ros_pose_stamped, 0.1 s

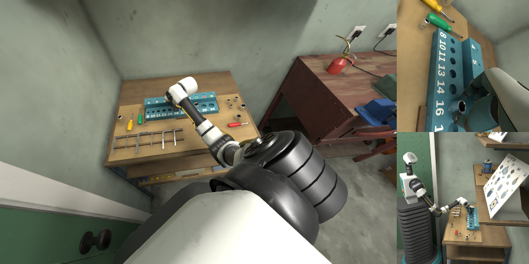R 562 -352 63, 11 -24 -97, 90 44 0, 9, tips 15 31 124, 15 64 125, 7 45 63, -10 43 56, -22 41 51. Base. Head -43 55. Camera 45 -54 658, 42 -38 -82, -68 -74 0
pose: {position: {x: 0.5624, y: -0.3518, z: 0.0633}, orientation: {x: 0.526, y: 0.841, z: -0.071, w: 0.111}}
gripper: {position: 0.0087}
thumb: {thumb_x: 0.0152, thumb_y: 0.0308, thumb_z: 0.1241}
index: {index_x: 0.0153, index_y: 0.0636, index_z: 0.1250}
middle: {middle_x: 0.0067, middle_y: 0.0454, middle_z: 0.0628}
ring: {ring_x: -0.0100, ring_y: 0.0430, ring_z: 0.0559}
little: {little_x: -0.0217, little_y: 0.0414, little_z: 0.0513}
base: {forward: 0.0000, left: 0.0000, turn_left: 0.000}
head: {pan: -0.745, tilt: 0.966}

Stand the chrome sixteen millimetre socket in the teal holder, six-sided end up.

pose: {position: {x: 0.5620, y: -0.3523, z: 0.0602}, orientation: {x: 0.526, y: 0.840, z: -0.068, w: 0.112}}
gripper: {position: 0.0000}
thumb: {thumb_x: 0.0160, thumb_y: 0.0404, thumb_z: 0.1214}
index: {index_x: 0.0171, index_y: 0.0537, index_z: 0.1223}
middle: {middle_x: 0.0067, middle_y: 0.0454, middle_z: 0.0627}
ring: {ring_x: -0.0101, ring_y: 0.0433, ring_z: 0.0556}
little: {little_x: -0.0211, little_y: 0.0406, little_z: 0.0514}
base: {forward: 0.0001, left: 0.0002, turn_left: 0.000}
head: {pan: -0.744, tilt: 0.964}
